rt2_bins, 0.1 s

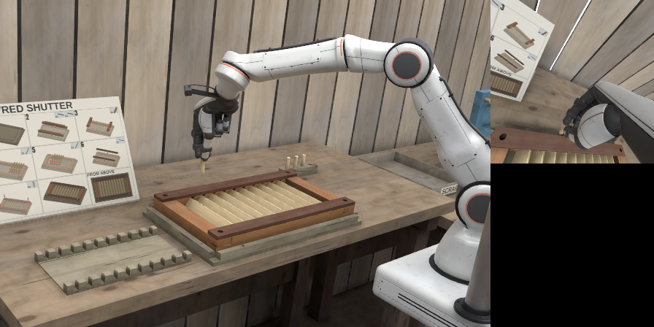R 727 294 163, -1 0 -100, 94 -35 0, 0, tips 22 56 176, 33 76 178, 8 75 177, -14 61 80, -31 59 72. Base. Camera -585 1319 725, 70 -63 -33, -64 -76 11

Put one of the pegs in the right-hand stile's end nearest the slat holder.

0 125 147 125 128 128 128 254 128 128 128 128 128 128 128 128 128 128 128 128 128 128 128 128 128 128
